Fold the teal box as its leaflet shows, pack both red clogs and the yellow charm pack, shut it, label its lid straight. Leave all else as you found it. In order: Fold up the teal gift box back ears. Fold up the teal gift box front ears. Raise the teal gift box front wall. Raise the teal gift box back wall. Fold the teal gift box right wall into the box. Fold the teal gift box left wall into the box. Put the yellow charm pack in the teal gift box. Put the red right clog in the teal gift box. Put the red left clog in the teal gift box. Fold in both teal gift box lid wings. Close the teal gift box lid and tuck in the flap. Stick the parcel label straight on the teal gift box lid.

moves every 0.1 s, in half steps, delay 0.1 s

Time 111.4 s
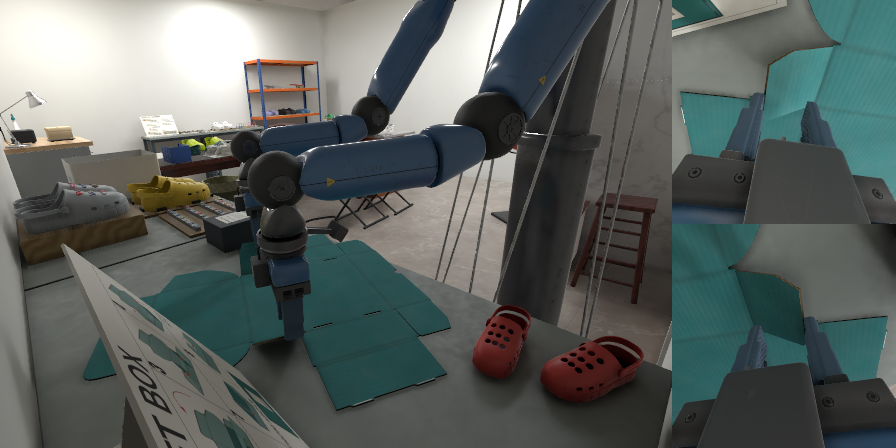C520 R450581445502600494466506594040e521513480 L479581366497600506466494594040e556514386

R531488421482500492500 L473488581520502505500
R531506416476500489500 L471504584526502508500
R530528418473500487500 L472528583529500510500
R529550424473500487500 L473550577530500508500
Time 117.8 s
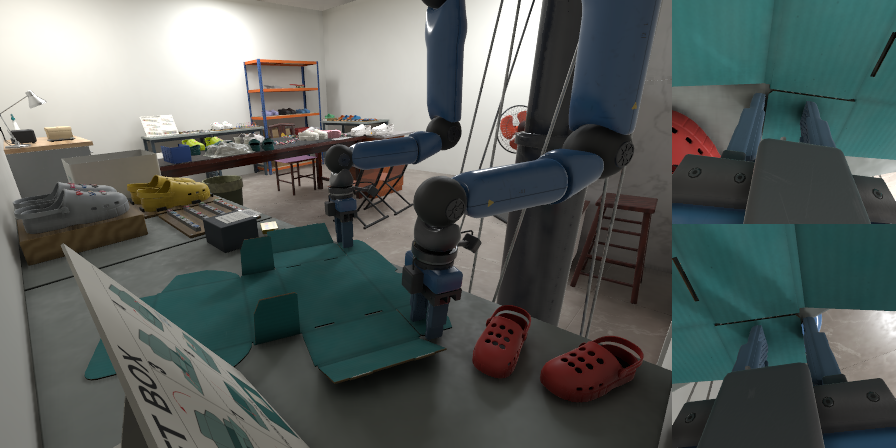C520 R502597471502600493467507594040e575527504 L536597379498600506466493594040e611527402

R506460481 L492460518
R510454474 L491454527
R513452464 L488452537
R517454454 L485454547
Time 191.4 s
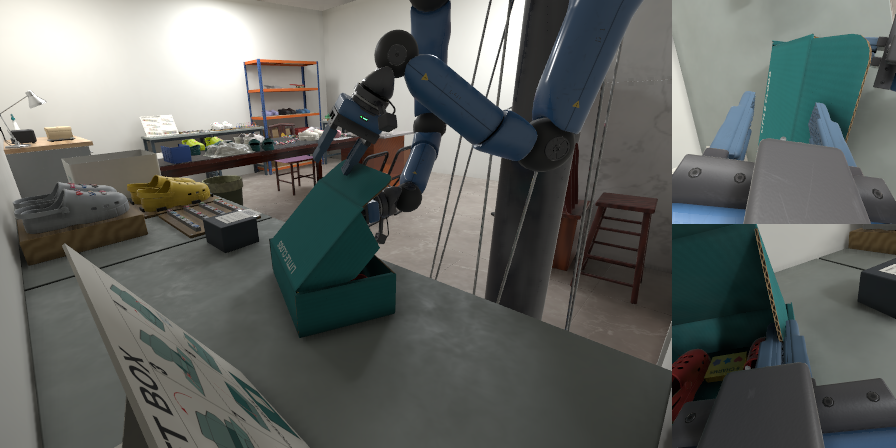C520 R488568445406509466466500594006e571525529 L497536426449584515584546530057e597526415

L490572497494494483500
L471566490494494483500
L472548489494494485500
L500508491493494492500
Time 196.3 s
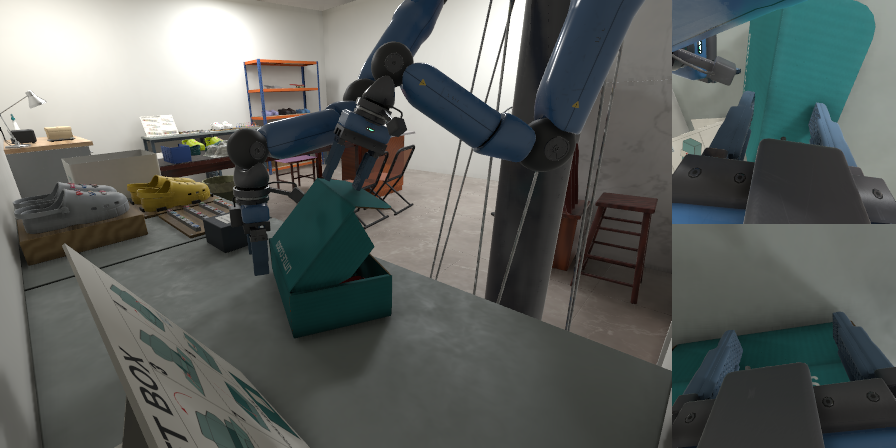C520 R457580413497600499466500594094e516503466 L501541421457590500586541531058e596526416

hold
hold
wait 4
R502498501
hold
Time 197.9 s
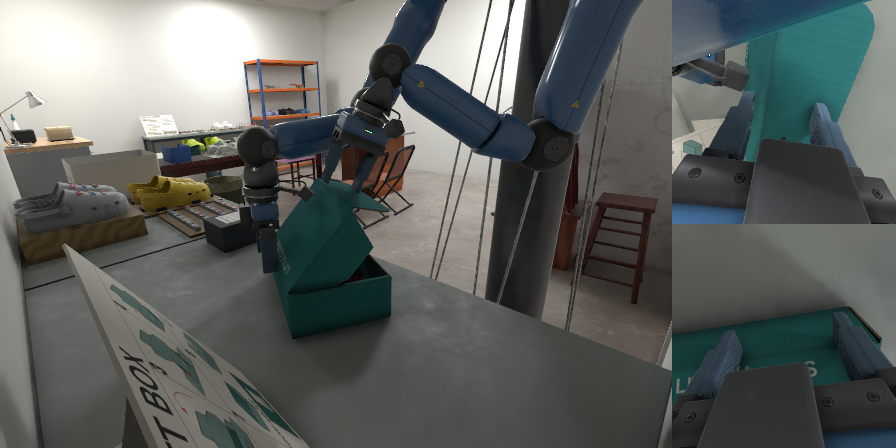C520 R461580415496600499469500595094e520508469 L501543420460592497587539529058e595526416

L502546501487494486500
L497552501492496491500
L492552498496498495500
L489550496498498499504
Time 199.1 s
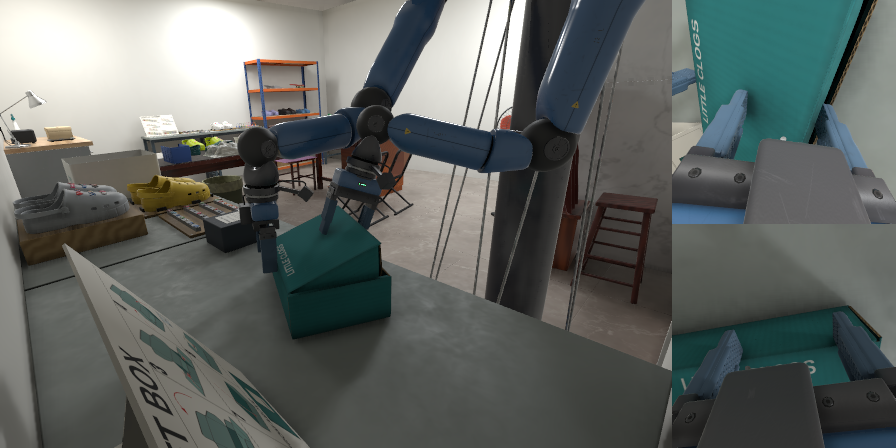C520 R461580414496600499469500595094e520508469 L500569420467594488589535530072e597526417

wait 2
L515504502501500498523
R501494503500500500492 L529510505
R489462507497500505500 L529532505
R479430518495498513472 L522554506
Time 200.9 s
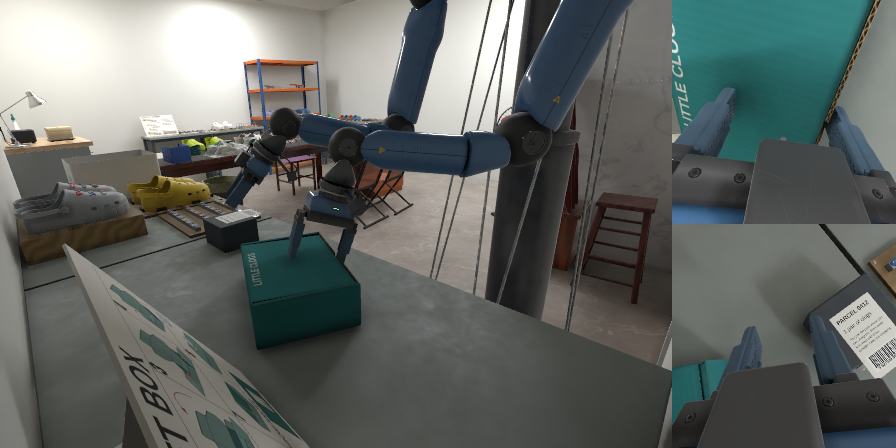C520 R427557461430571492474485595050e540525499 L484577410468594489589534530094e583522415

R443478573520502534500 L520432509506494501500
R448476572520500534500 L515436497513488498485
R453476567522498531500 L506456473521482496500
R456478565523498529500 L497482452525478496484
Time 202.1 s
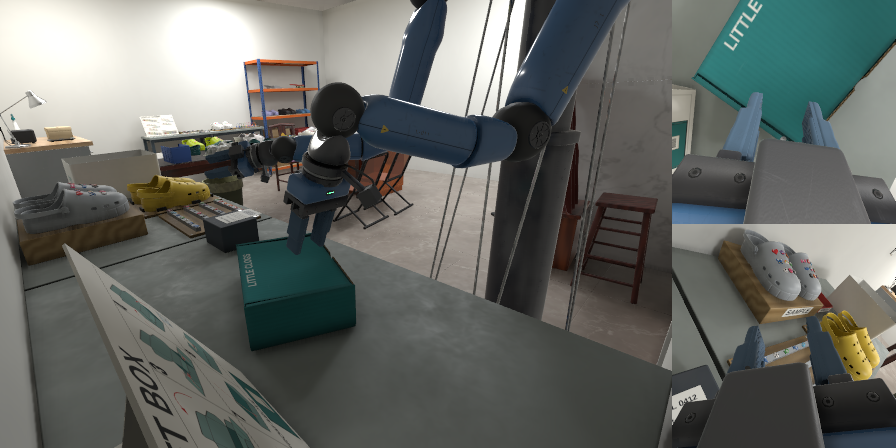C520 R404544501401514503492427568045e541525506 L484561386471594520565504576038e575517400

R505494528530484517500 L476504470505464496500
R510498524528484516500 L474506474501464498487
R513504517527482513500 L472506477499464497500
R518512513528480511500 L473506478498464496488
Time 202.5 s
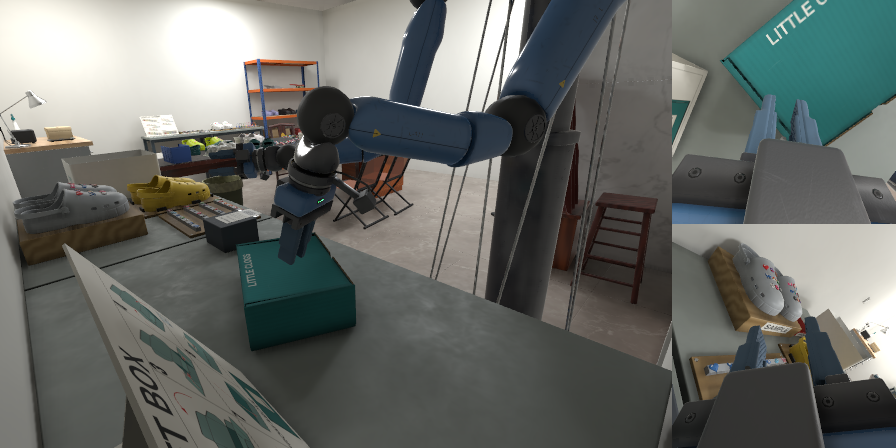C520 R405543506400502493495413549042e542526509 L478562379469594515542499591013e570514398

R522518510528478511500 L473508478496464495500
R525522505527476509497 L474508481498466496500
R531526502527476509500 L484504488498478499500
R537532500527474506500 L496500495
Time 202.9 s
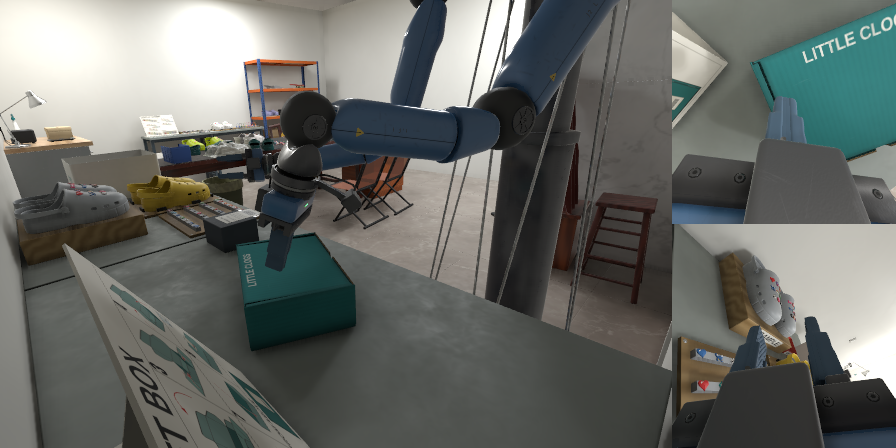C520 R411549508404498473495403526042e543526511 L472564374469595505516500599000e566511397

R543538497523472504500 L500498500500500500500
R549542495521472503500
R556548495522470501500
R561550493521468500500
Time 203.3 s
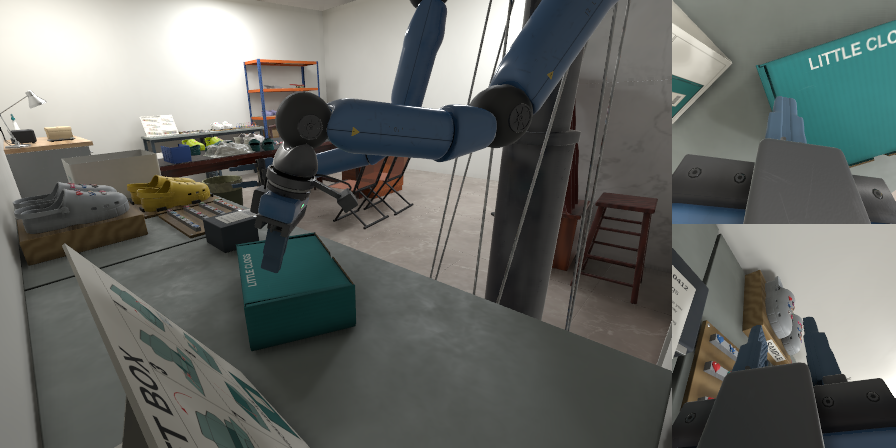C520 R420557507411501455494401509039e544526513 L472564374469595505516500599000e565511397

R569552491517466498500
R572554490514468496500
R559568490511474497497
R538578489506480497500
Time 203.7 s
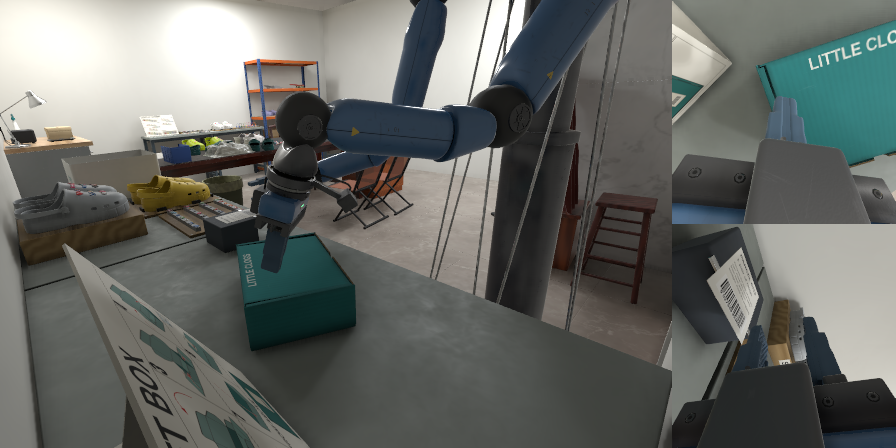C520 R435569505424510436492400495039e544526516 L472564374469595505516500599000e565511397

R518552492504490498500
R504518498
hold
hold
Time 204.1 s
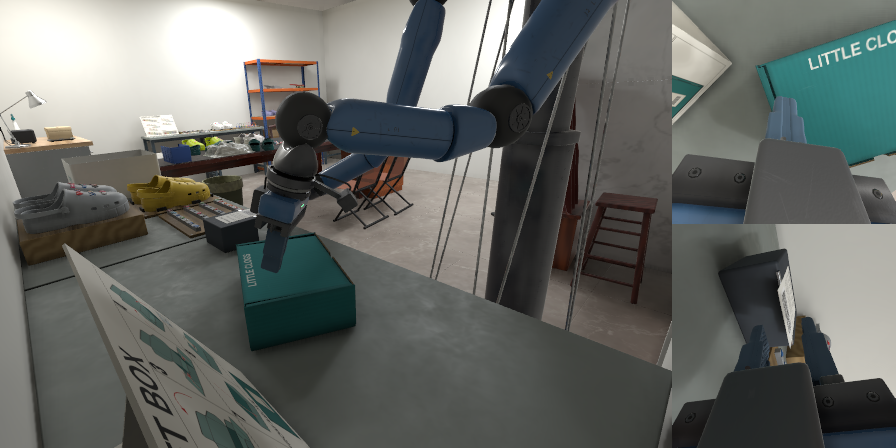C520 R439578504428512431491401492036e541525518 L472564374469595505516500599000e565511397

hold
hold
hold
R500500500
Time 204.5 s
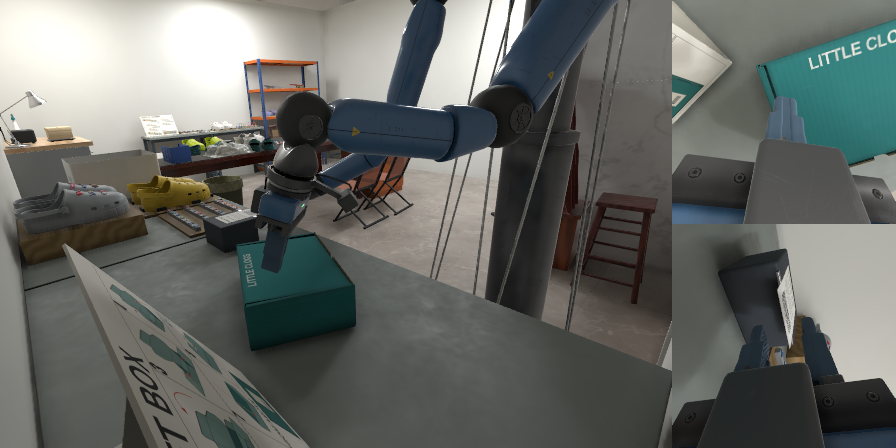C520 R439578504428512431491401492036e541525518 L472564374469595505516500599000e566511397

hold
R493500492
R475498475500498500500
R466498467500498500486
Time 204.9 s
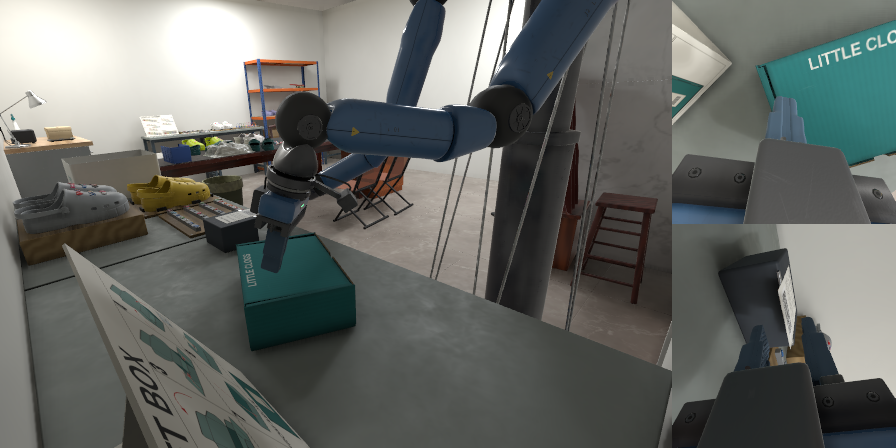C520 R438578502428512431491401492036e538524518 L472564374469595505516500599000e565511397

R469500473
R480502482
R492498493
R501498498
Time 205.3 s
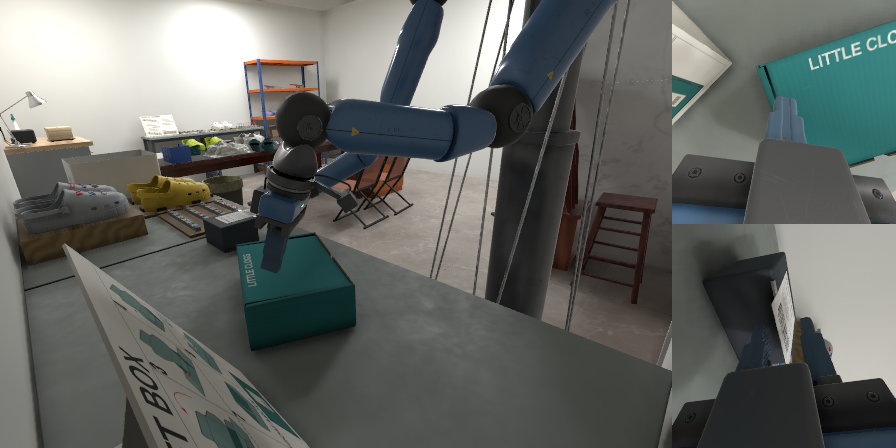C520 R432578497429512431491401492022e534523517 L472564374469595505516500599000e565511397

hold
R502498501500500500478
R500500500
hold
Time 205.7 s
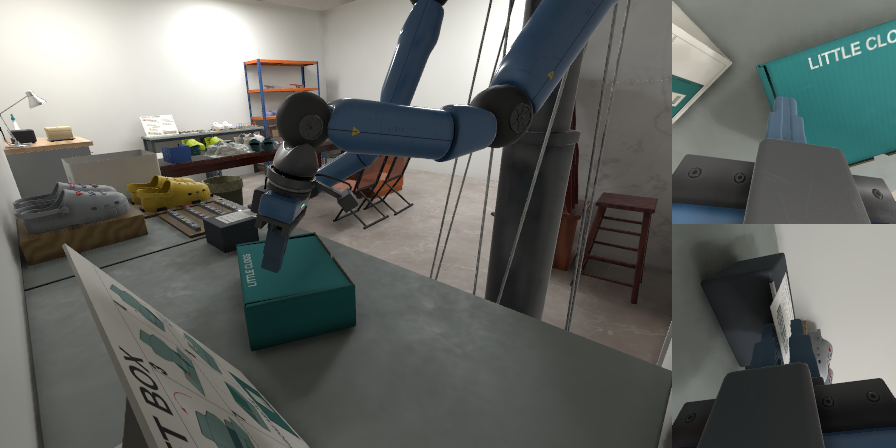C520 R432578497429512431491401492001e534523517 L472563374469595505516500599000e565511397

hold
R502500504
R510500510
R518488517
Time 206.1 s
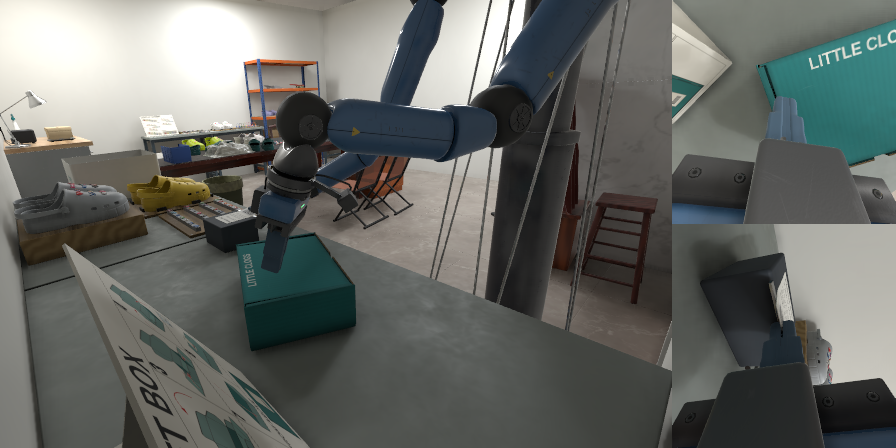C520 R432578497429512431491401492000e535523517 L472564374469595505516500599000e566511397

R518466517
R513448505499504502500
R513442485497512505500
R513450464494520510500 L501500498
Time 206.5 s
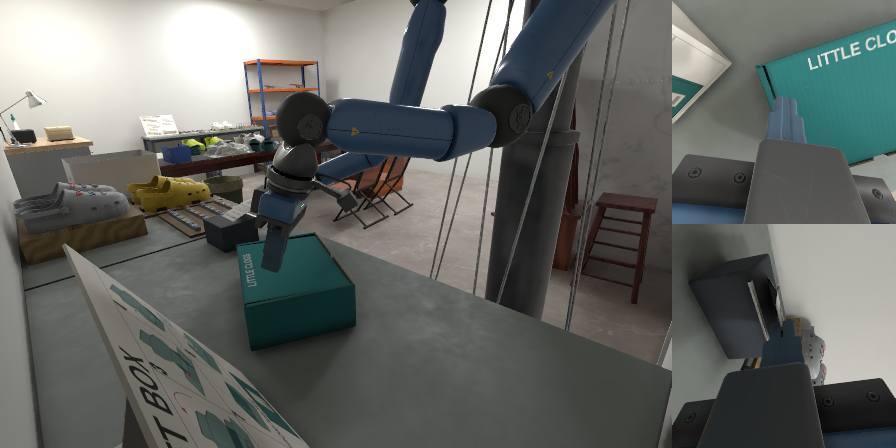C520 R436569498426511434492401493000e547526513 L472563375469595505516500599000e565511397

R513468448492526514500
R515484442492530514500
R516492443492530514500
R520494445491526511500
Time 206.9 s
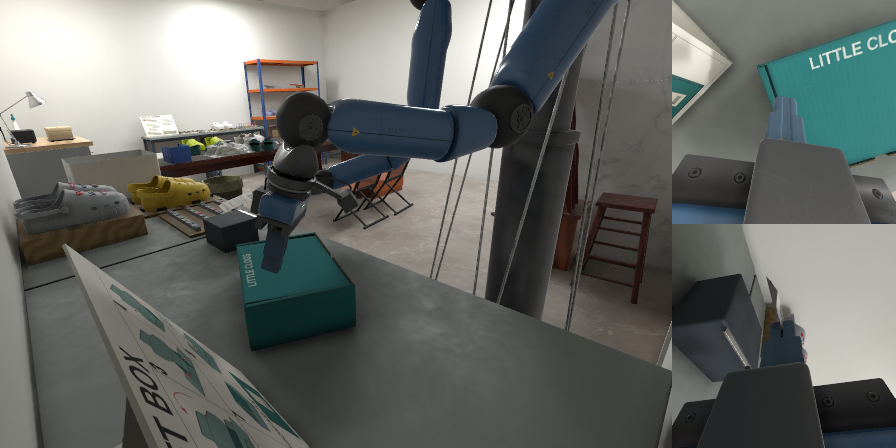C520 R439564486413499451502400499000e561528508 L472564374469595505516500599000e566511397

R526496450493520508500
R528496454496516507500
R531496453497514505500
R535498451498512503500
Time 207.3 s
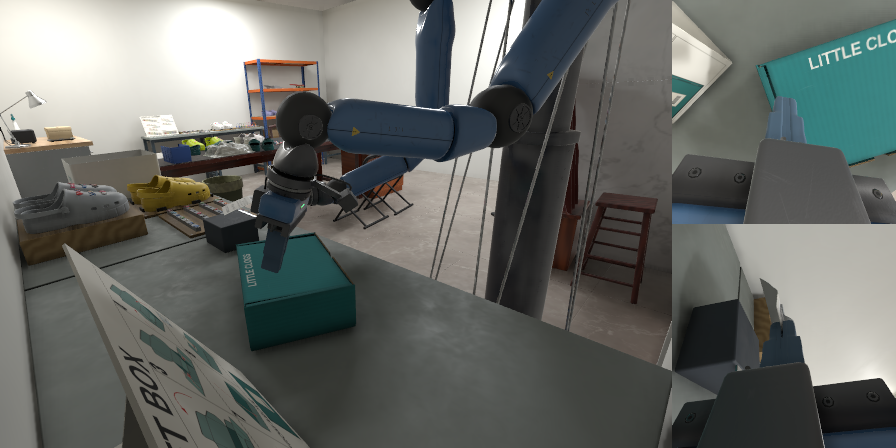C520 R445563475407493463506400502000e568528509 L472564374469595505516500599000e566511397

R546498448499508502500
R553498443498506499500
R560500438499504497500
R566500432502500497500
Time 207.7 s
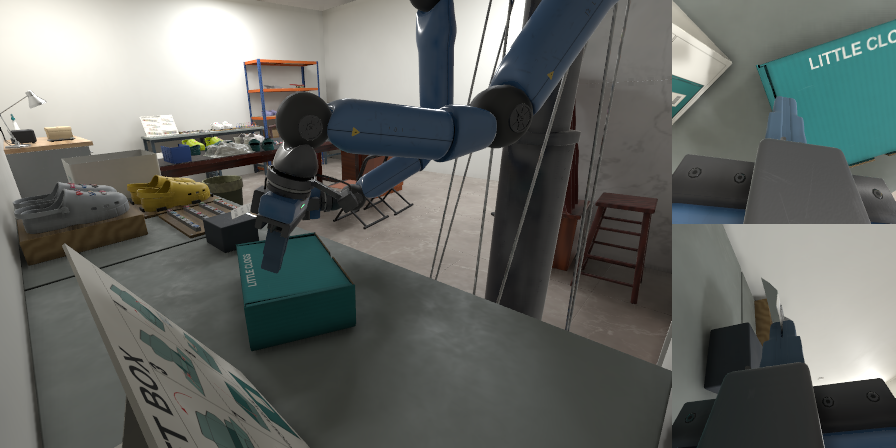C520 R457563462406494468506400502000e573527514 L472564374469595505516500599000e566511397

R565502426503500495500
R560502419501500494500
R550504411502500492500
R541506406503500490500
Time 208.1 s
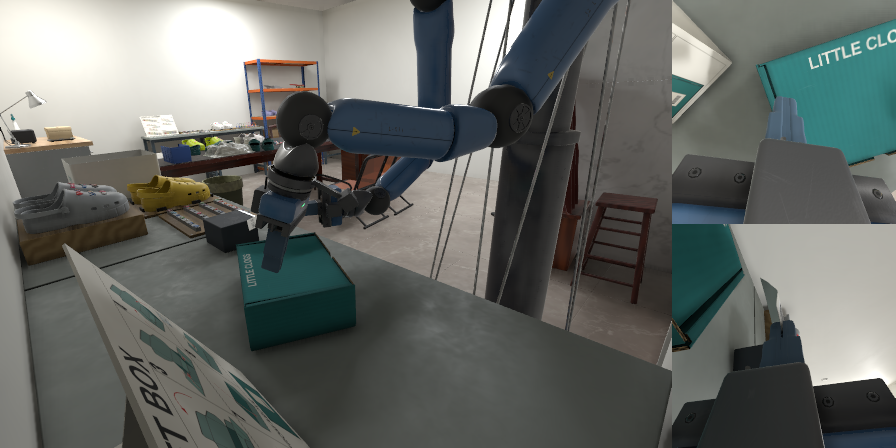C520 R470563444405499468501400501000e570527518 L472564374469595505516500599000e566511397

R538508404503500490500
R537506402504498493500
R537506402504498493500
R537506406503500490500
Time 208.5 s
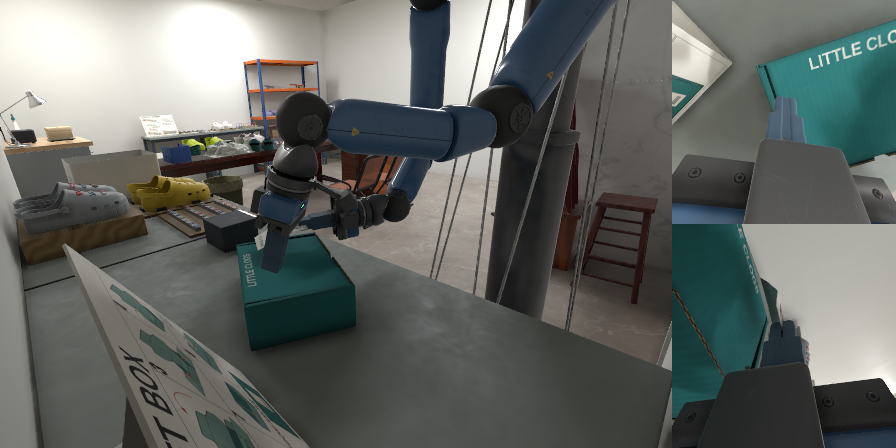C520 R478565422406506468495400498000e562528508 L472564374469595505516500599000e566511397

R524502438
R508500477
hold
hold
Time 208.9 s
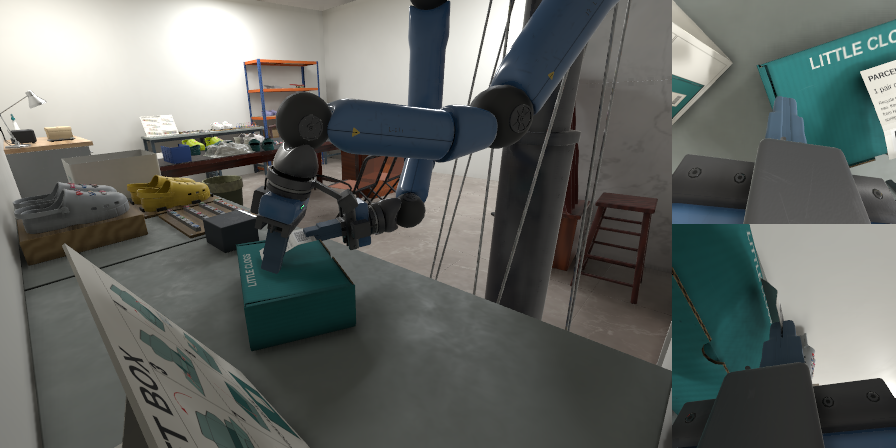C520 R482566414406508468492400497000e560528502 L472564374469595505516500599000e566511397

hold
hold
R497514498501500494500 L483504543
R496528495503500490500 L465508586
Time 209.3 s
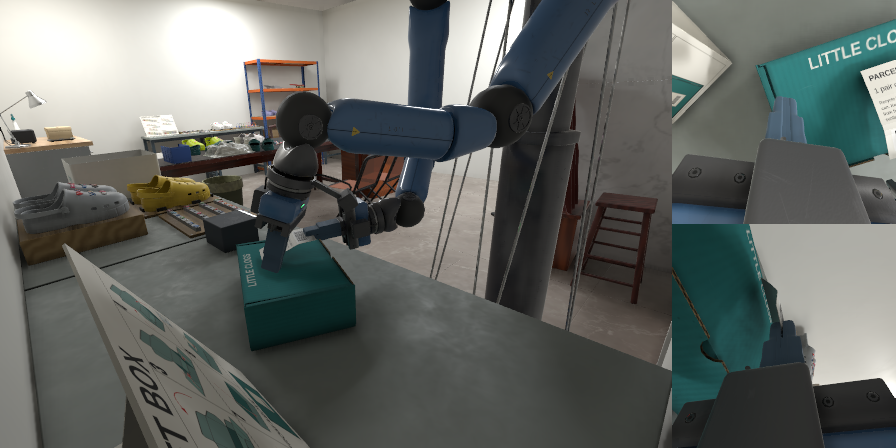C520 R481567414406510468490401497000e560528502 L471564378469595505516500599000e565511399

R497528498503498490500 L458508603
R499522502502500492500 L458510603
R501512503 L460514599
R501504498500500500510 L467520587
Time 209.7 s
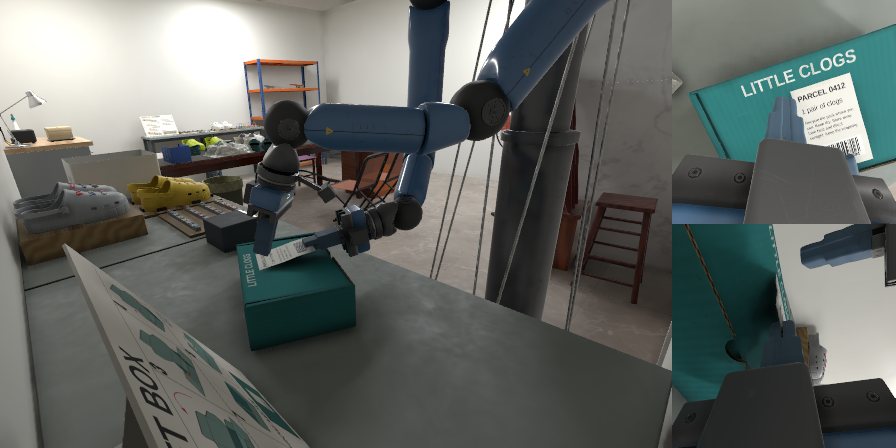C520 R481572414407516468485401495000e559527500 L461567400469595505516500599000e559507407

R501500498500498500509 L481534554
L494544519500498500500
R500500500500500500500 L499540502
L500528500
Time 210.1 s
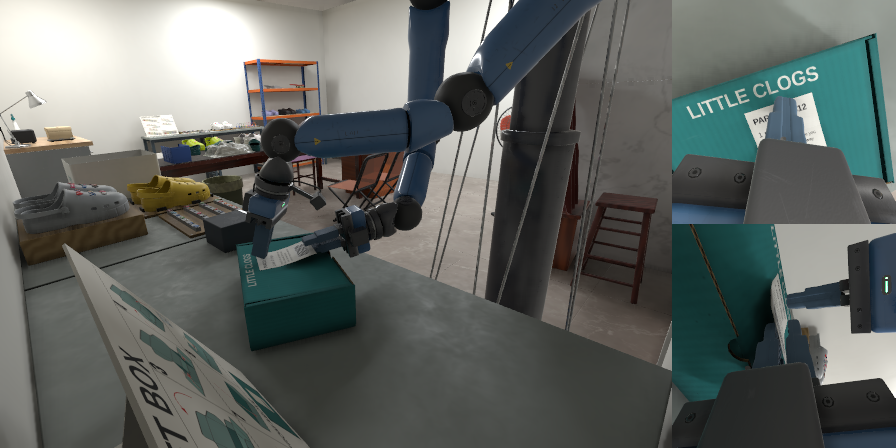C520 R481572414407516467485401495010e559527501 L459575408470595504515500599000e555505410

L501516498
R503500499
R508500502
R513502505
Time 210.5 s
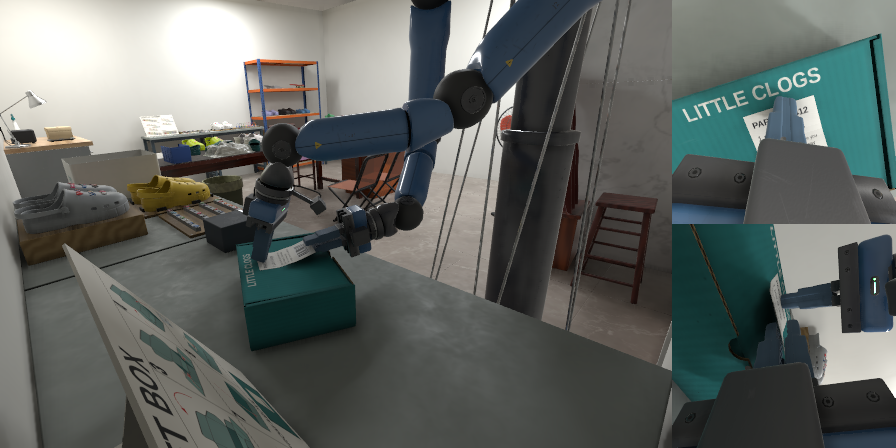C520 R482572414407516467485401495009e559527501 L458575408469595504515501599000e554504410

R515502506
R517500507
R518498508
R519496511499500502511 L504512500
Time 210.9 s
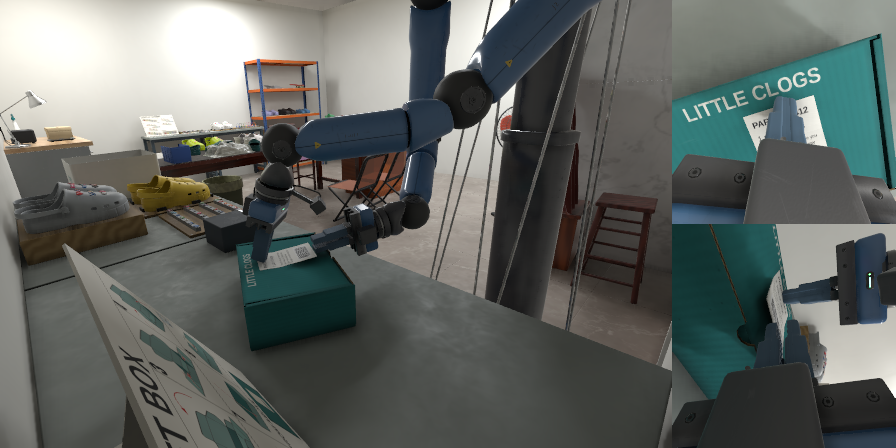C520 R487572416407516467485401495009e561528504 L458575408469595504515501599000e554504410

R521484519497500510500 L518498505
R521474532495500518521 L535486511
R503472557495500518500 L541488514
R484472576493500517520 L541502514
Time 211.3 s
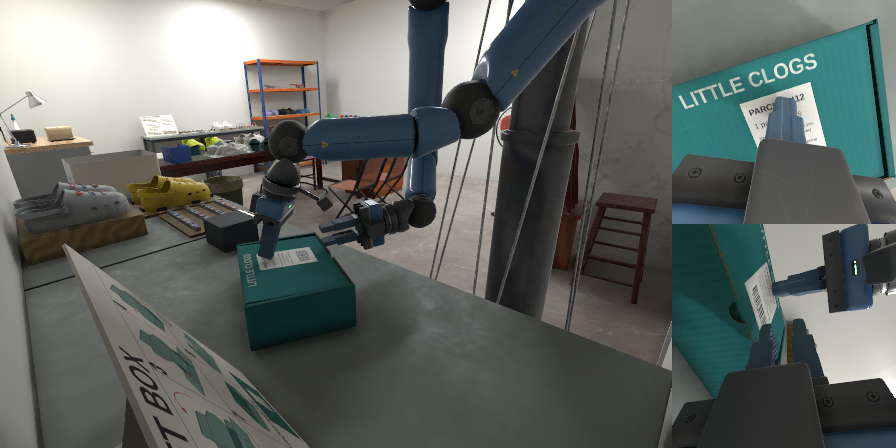C520 R489566426406504467496400499036e563528512 L465574410469595504515500599000e562510411

R472474583494500515500 L526518510
R464474581496500516516 L510520506
R456472574495500513500 L513498505
R446470566496500511521 L529484510
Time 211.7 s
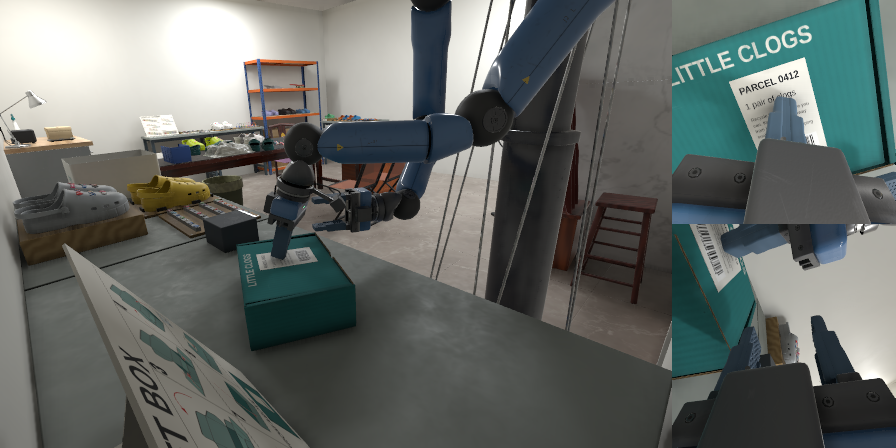C520 R482561441406494467506400502056e569526523 L469575411469595504515501599000e566513412

R441466561496502511500 L537486512
R439464555496502511524 L539502513
R438464552497500510500 L526518508
R440466549498500508500 L508524502
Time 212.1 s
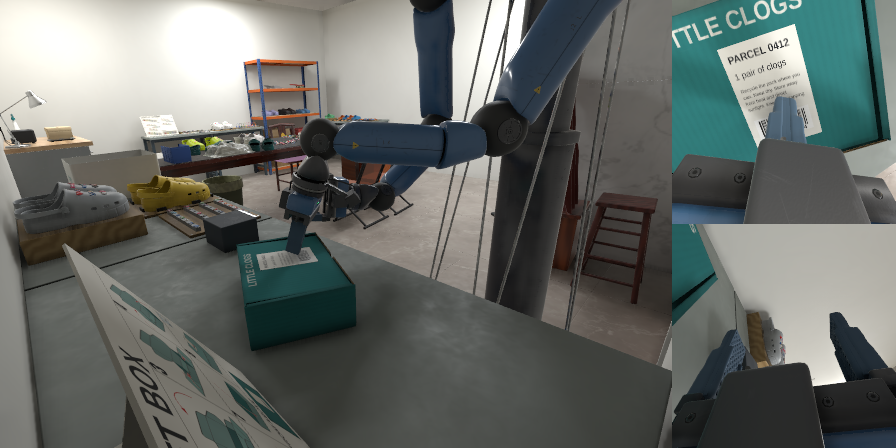C520 R468553454407485467514401505094e576526521 L476575413469595504515500599000e574518413

R460482530 L500518500
R483496509499502502500
hold
hold
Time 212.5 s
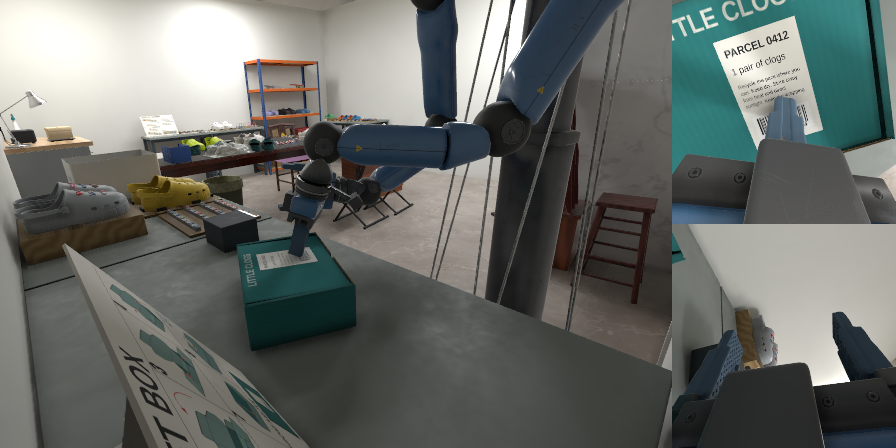C520 R463551458407483468516401506094e576526518 L476576413469595504515501599000e574518413

hold
hold
R497500498
R495500497
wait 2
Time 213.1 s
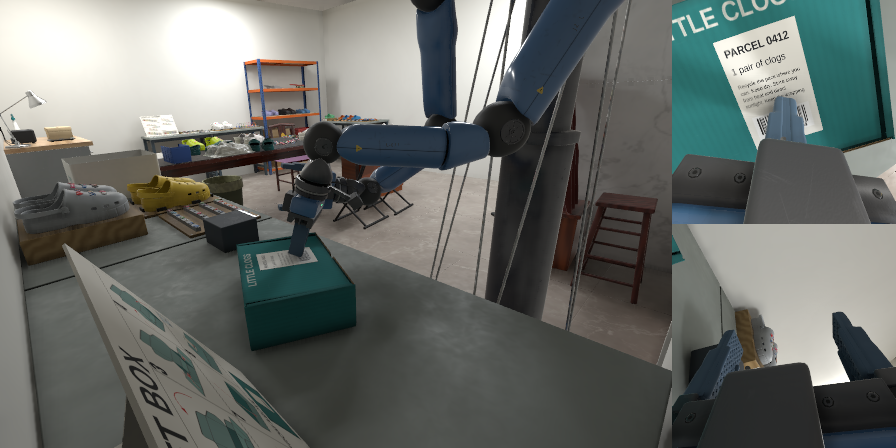C520 R463550457407483468516402506094e576526518 L476576413469595504515501599000e574518413

hold
L503478490501500498510
L512446475501500498523
L522448448
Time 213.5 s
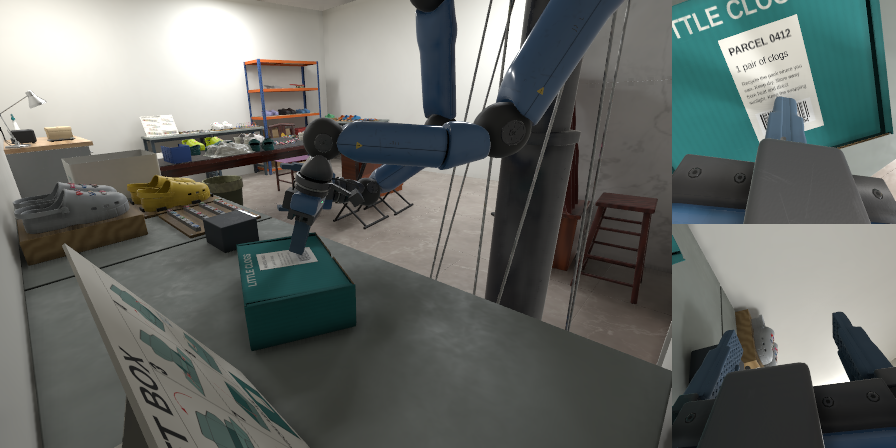C520 R462551457407483468516401506094e576526518 L477570411470595505515500599000e575518412

L538474425500502500540
L545486413
L543488412500500500540
L542492413500498500526
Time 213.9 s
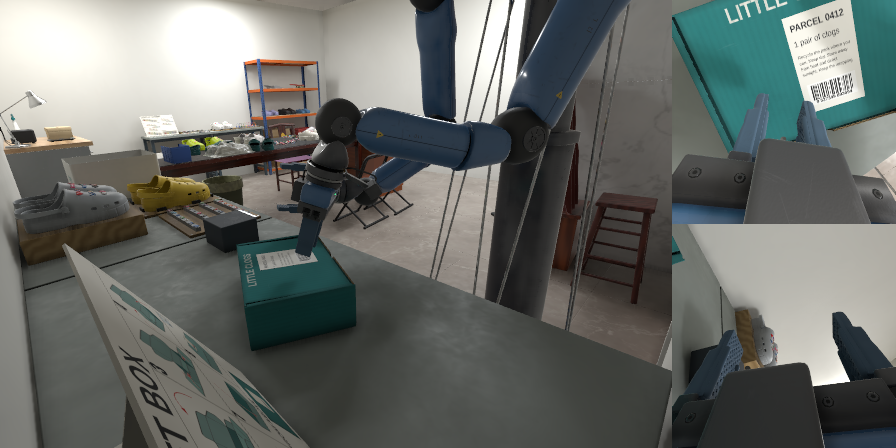C520 R463551457407483468516401506094e576526518 L486566393470595505516500599047e581521407

L540492412500500500530
L542492413
L542492413500500500522
L542490413
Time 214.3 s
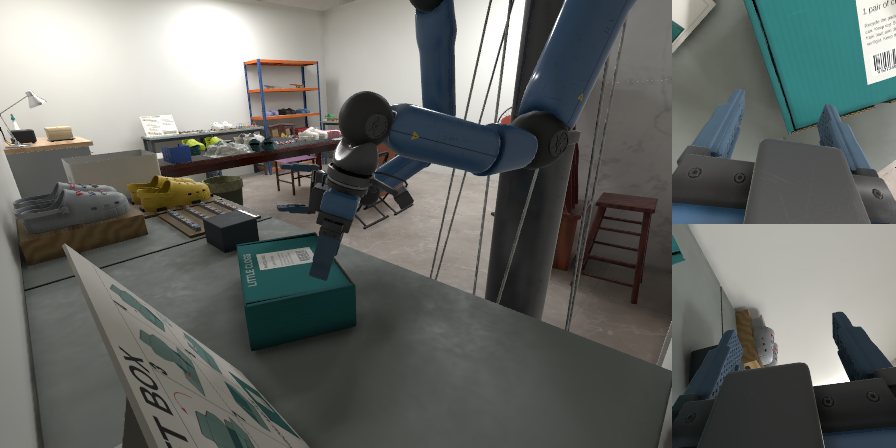C520 R463551457407483468516401506094e576526518 L495564373469595506516499599090e585522401

L541490420
R500500500 L525494452
L506498485
hold
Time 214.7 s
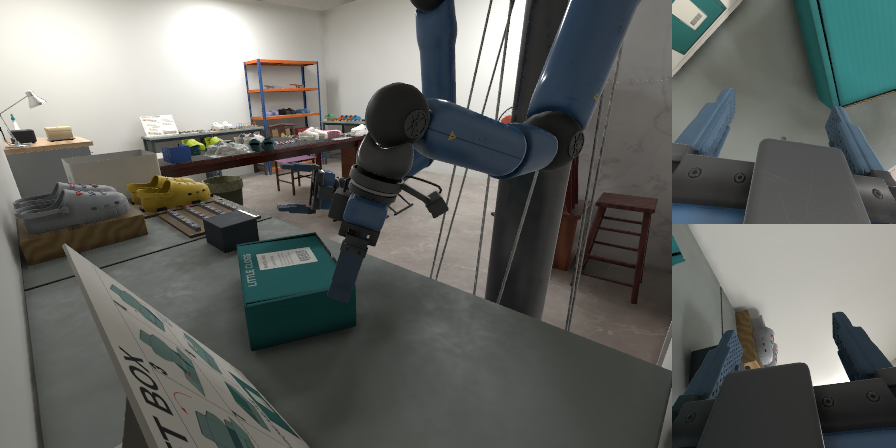C520 R463551457407483468516401506094e576526518 L501563362469595506516499599094e587522398

hold
hold
hold
hold
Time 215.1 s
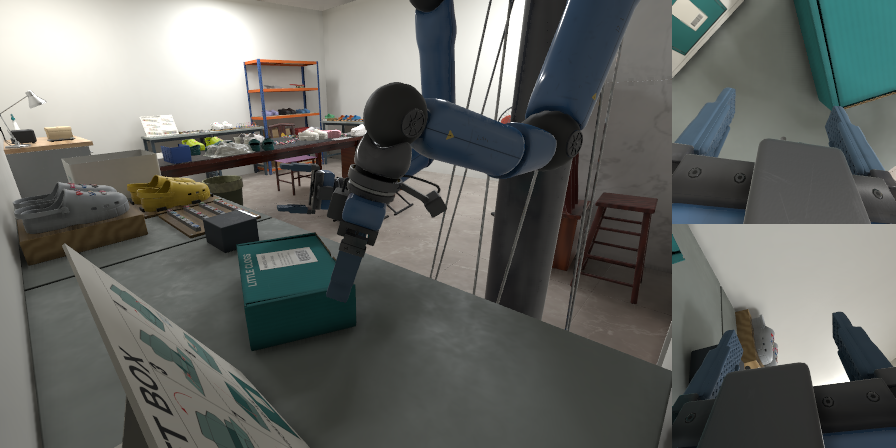C520 R463551457407483468516401506094e576526518 L501563362470595505516500599094e587522398

hold
hold
hold
hold
hold
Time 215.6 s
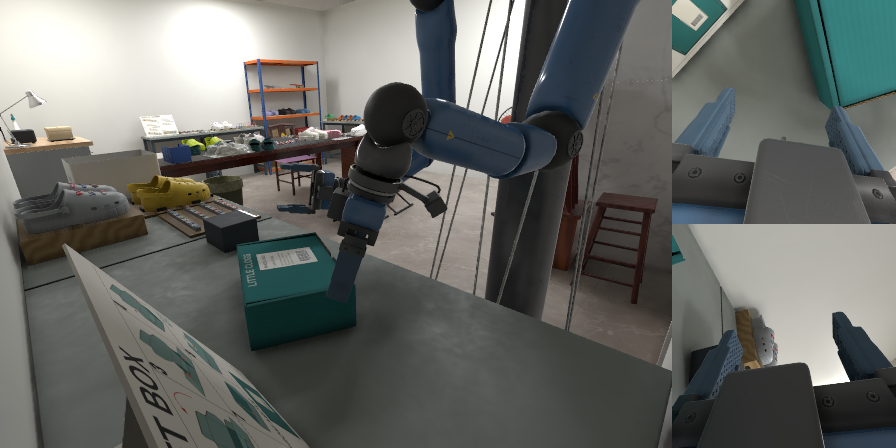C520 R463551457407483468516401506094e576526518 L501563362470595505516500599094e587522398

hold
hold
hold
hold
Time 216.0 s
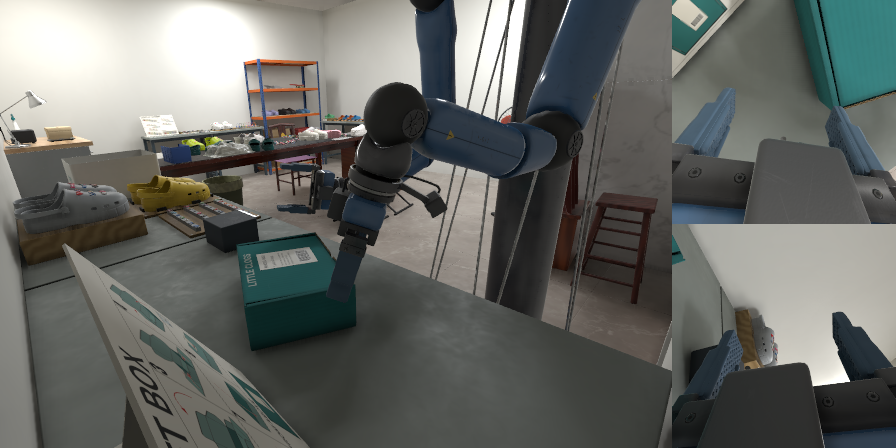C520 R463551457407483468516401506094e576526518 L501563362470595505516500599094e587522398

hold
hold
hold
hold
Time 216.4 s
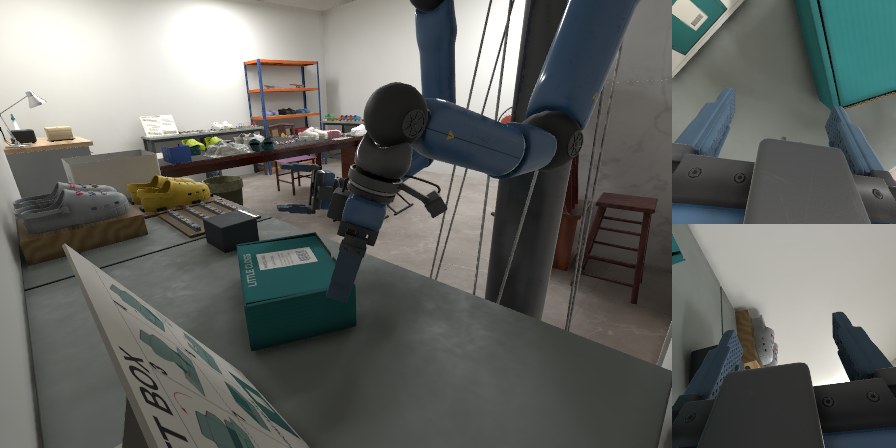C520 R463551457407483468516401506094e576526518 L501563362470595505516500599094e587522398

done
